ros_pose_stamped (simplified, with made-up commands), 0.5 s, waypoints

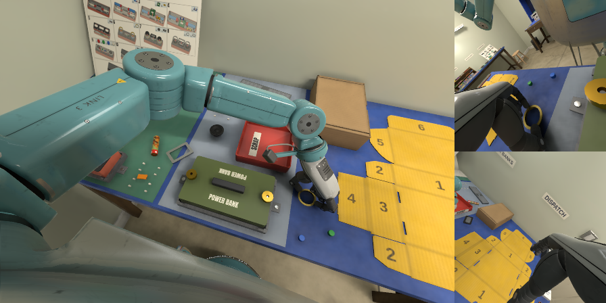R 314 -453 313, 0 0 -100, 100 0 0, 96, tips 15 -12 123, 21 106 124, 4 106 125. L 378 -122 0, -4 1 -100, 49 87 -1, 24, tips 17 -19 107, 17 -73 108, 6 -44 66. Base. Head 18 57. Camera 157 22 471, 52 17 -84, 31 -95 0
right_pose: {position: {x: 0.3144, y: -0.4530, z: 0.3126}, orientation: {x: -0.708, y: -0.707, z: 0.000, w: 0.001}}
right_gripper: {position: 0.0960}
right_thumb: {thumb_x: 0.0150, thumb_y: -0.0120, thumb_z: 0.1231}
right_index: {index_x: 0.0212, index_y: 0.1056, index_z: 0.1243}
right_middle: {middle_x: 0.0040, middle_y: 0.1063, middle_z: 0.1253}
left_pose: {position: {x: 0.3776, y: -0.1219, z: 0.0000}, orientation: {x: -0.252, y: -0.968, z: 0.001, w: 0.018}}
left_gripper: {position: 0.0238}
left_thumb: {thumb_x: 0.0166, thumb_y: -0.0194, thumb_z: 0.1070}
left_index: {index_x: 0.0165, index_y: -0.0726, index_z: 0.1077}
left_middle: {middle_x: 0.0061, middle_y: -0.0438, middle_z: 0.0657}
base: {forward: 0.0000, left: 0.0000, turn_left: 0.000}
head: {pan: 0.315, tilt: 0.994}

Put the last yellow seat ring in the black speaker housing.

left_pose: {position: {x: 0.3776, y: -0.1219, z: 0.0130}, orientation: {x: -0.252, y: -0.968, z: 0.001, w: 0.018}}
left_gripper: {position: 0.0089}
left_thumb: {thumb_x: 0.0165, thumb_y: -0.0273, thumb_z: 0.1047}
left_index: {index_x: 0.0177, index_y: -0.0646, index_z: 0.1048}
left_middle: {middle_x: 0.0061, middle_y: -0.0448, middle_z: 0.0628}
